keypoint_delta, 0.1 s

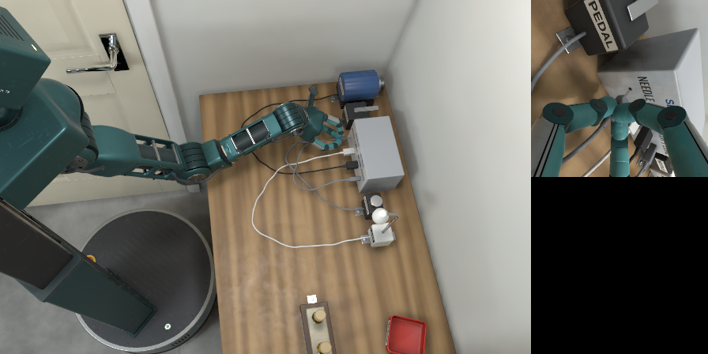R 236 1193 623, 79 61 -2, 40 -54 -74, 1, tips 0 -12 151, 1 1 145, -12 7 152. Base. Camera 1255, 3 92 38, 100 -3 0

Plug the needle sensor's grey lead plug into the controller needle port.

R505500501503498497499503504t499520488i498497499m521481482 B500500500
